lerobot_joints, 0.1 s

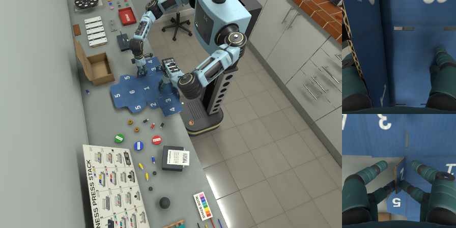R joints 56 30 -74 90 61 -88 -36, 471 -112 914, 0 0 -100, -4 100 0, 36, tips 19 -26 131, 19 26 131, -19 7 126, -19 -8 126. L joints 78 25 -116 111 66 -66 -84, 334 55 873, 1 0 -100, 100 4 1, 112, tips 19 66 131, 19 -65 131, -19 -66 131, -19 66 131. Torso joints 807. Base. Camera 547 744 1883, -14 -43 -89, -94 34 -2
{"right_j1.pos": 55.9, "right_j2.pos": 29.9, "right_j3.pos": -73.9, "right_j4.pos": 89.7, "right_j5.pos": 60.9, "right_j6.pos": -87.9, "right_j7.pos": -36.0, "right_grip.pos": 32, "right_thumb_x.pos": 18.6, "right_thumb_y.pos": -26.4, "right_thumb_z.pos": 131.2, "right_index_x.pos": 18.6, "right_index_y.pos": 25.9, "right_index_z.pos": 131.0, "right_middle_x.pos": -18.6, "right_middle_y.pos": 6.9, "right_middle_z.pos": 126.2, "right_ring_x.pos": -18.6, "right_ring_y.pos": -7.5, "right_ring_z.pos": 125.9, "left_j1.pos": 77.8, "left_j2.pos": 25.1, "left_j3.pos": -116.1, "left_j4.pos": 110.7, "left_j5.pos": 66.1, "left_j6.pos": -65.8, "left_j7.pos": -84.2, "left_grip.pos": 100, "left_thumb_x.pos": 18.6, "left_thumb_y.pos": 66.2, "left_thumb_z.pos": 131.1, "left_index_x.pos": 18.6, "left_index_y.pos": -64.8, "left_index_z.pos": 131.1, "left_middle_x.pos": -18.6, "left_middle_y.pos": -65.9, "left_middle_z.pos": 131.4, "left_ring_x.pos": -18.6, "left_ring_y.pos": 66.2, "left_ring_z.pos": 130.8, "t1.pos": 806.9, "forward.pos": 0.0, "left.pos": 0.0, "turn_left.pos": 0.0}

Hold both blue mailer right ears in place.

{"right_j1.pos": 55.7, "right_j2.pos": 31.1, "right_j3.pos": -73.6, "right_j4.pos": 94.2, "right_j5.pos": 61.1, "right_j6.pos": -89.7, "right_j7.pos": -33.1, "right_grip.pos": 32, "right_thumb_x.pos": 18.6, "right_thumb_y.pos": -26.3, "right_thumb_z.pos": 131.2, "right_index_x.pos": 18.6, "right_index_y.pos": 25.7, "right_index_z.pos": 131.0, "right_middle_x.pos": -18.6, "right_middle_y.pos": -7.4, "right_middle_z.pos": 117.9, "right_ring_x.pos": -18.6, "right_ring_y.pos": 6.6, "right_ring_z.pos": 117.6, "left_j1.pos": 76.9, "left_j2.pos": 24.8, "left_j3.pos": -115.7, "left_j4.pos": 107.3, "left_j5.pos": 69.7, "left_j6.pos": -64.7, "left_j7.pos": -88.4, "left_grip.pos": 89, "left_thumb_x.pos": 18.6, "left_thumb_y.pos": 59.2, "left_thumb_z.pos": 133.1, "left_index_x.pos": 18.6, "left_index_y.pos": -54.9, "left_index_z.pos": 134.1, "left_middle_x.pos": -18.6, "left_middle_y.pos": -55.9, "left_middle_z.pos": 134.4, "left_ring_x.pos": -18.6, "left_ring_y.pos": 55.2, "left_ring_z.pos": 133.8, "t1.pos": 806.2, "forward.pos": 0.0, "left.pos": 0.0, "turn_left.pos": 0.0}
